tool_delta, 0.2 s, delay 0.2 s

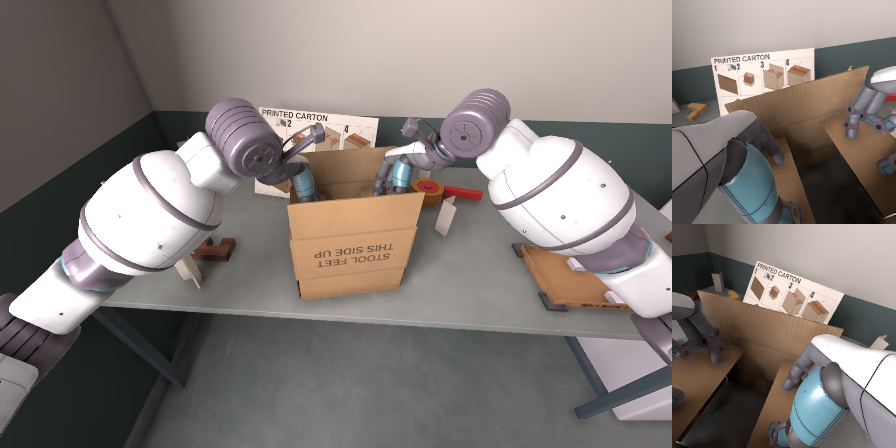R 105 388 494, -34 92 -18, -15 13 98, 31, tips 21 22 153, 22 93 154, 8 54 93. L -43 388 469, 38 92 -7, 14 -14 -98, 39, tips 21 -17 153, 22 -99 154, 9 -54 93. Base. Head -7 43. Camera 1415, 0 68 73, 100 0 0

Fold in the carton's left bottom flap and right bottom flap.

R516489427499508500492t500505500i500495500m500500500 L516509428500507501529t500518500i499475499m500500499 B500500500
